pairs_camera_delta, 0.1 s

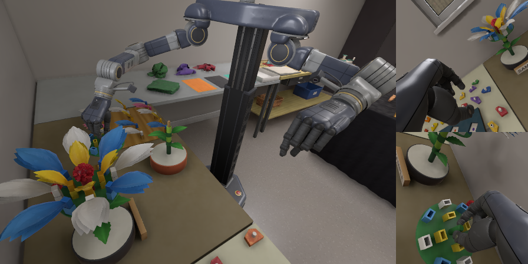R -349 13 706, -9 82 56, -25 53 -81, 1, tips 15 35 124, 16 59 125, 7 44 64, -10 41 57, -21 40 52. L 208 42 430, -39 84 38, 78 8 62, 19, tips 15 -23 125, 15 -71 126, 7 -44 74, -10 -40 66, -21 -39 59. Base. Camera 625, 9 -82 -57

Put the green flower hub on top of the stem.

R: position x=+38 y=-34 z=-8 rotation rx=+0.4 ry=-2.4 rz=-2.2 grip=-1 thumb thumb_x=+1 thumb_y=+9 thumb_z=-3 index index_x=+1 index_y=-9 index_z=-3 middle middle_x=+0 middle_y=+0 middle_z=-1 ring ring_x=+0 ring_y=+0 ring_z=+0 little little_x=+0 little_y=+0 little_z=+0 | L: position x=+0 y=+0 z=+0 grip=-1 thumb thumb_x=+0 thumb_y=+0 thumb_z=+0 index index_x=+0 index_y=+0 index_z=+0 middle middle_x=+0 middle_y=+0 middle_z=+0 ring ring_x=+0 ring_y=+0 ring_z=+0 little little_x=+0 little_y=+0 little_z=+0
